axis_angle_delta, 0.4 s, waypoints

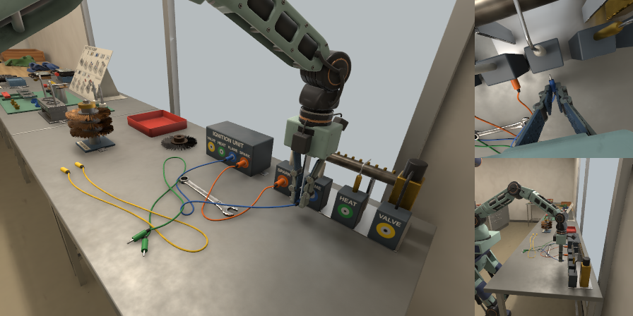R 640 -81 57, 0 0 -100, 0 -100 0, 10. Base. Camera 182 -295 390, 66 60 -45, 69 -72 5

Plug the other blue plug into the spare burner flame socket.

position: 1.3 -0.4 0.0; gripper: 0.0
base: 0.0 0.0 0.0
